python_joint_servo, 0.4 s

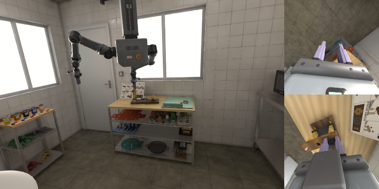R joints 67 16 -93 73 -74 -18 85, 488 -76 227, 0 0 -100, 87 -49 0, 25. L joints 31 126 -71 117 -47 13 2, 169 620 416, 0 0 -100, 100 0 0, 40. Torso joints 764. Base. Camera -1606 239 655, 95 -19 -25, -21 -97 -7
right.servo_j([1.172, 0.276, -1.631, 1.267, -1.290, -0.311, 1.475])
right.gripper.move(0.025)
left.servo_j([0.545, 2.198, -1.240, 2.051, -0.823, 0.222, 0.041])
left.gripper.move(0.040)
torso.move(0.764)
base.move(0.000, 0.000, 0.000)

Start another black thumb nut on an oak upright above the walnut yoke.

right.servo_j([1.144, 0.279, -1.581, 1.257, -1.312, -0.345, 2.343])
right.gripper.move(0.000)
